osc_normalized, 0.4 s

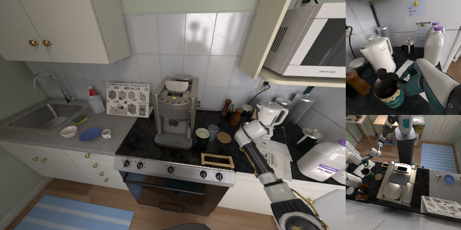R 487 -612 1081, 64 -26 -72, -33 -94 4, 3, tips 18 34 124, 16 57 125, 6 45 63, -10 43 56, -22 42 51. Base. Camera 77 -22 1574, 79 -14 -60, -18 -98 0

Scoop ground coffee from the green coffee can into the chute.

[0.103, 0.183, 0.164, -0.070, 0.092, 0.097, 1.00, 0.000, 0.000, 0.000, 0.000, 0.000, 0.000, 0.000, 0.000, 0.000, 0.000, 0.000, 0.000, 0.000, 0.000, 0.000, 0.000, 0.000, 0.000]
